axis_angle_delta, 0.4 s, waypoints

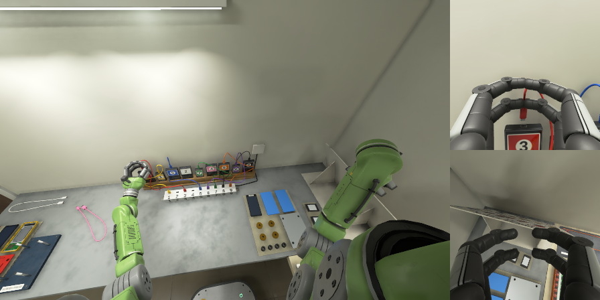R 356 -593 331, 16 -62 -77, -97 -26 0, 20, tips 18 -18 131, 18 18 131, -18 18 131, -18 -18 131. L 695 348 214, 98 -8 21, -8 -100 -2, 0, tips 18 4 131, 18 -4 131, -18 -8 130, -18 6 130. Base. Camera 114 -13 804, 71 -11 -69, -15 -99 0

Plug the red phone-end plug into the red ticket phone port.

right position: 0.0 0.0 0.0; gripper: 2.1; thumb: 0.0 0.0 0.0; index: 0.0 0.0 0.0; middle: 0.0 0.0 0.0; ring: 0.0 0.0 0.0
left position: -0.2 0.3 -0.5; rotation: -0.98 0.00 -0.18 3.6; thumb: 0.1 -2.4 -2.3; index: 0.0 3.6 -3.8; middle: 0.0 3.3 -3.3; ring: 0.0 -3.3 -3.4
base: 0.0 0.0 0.0
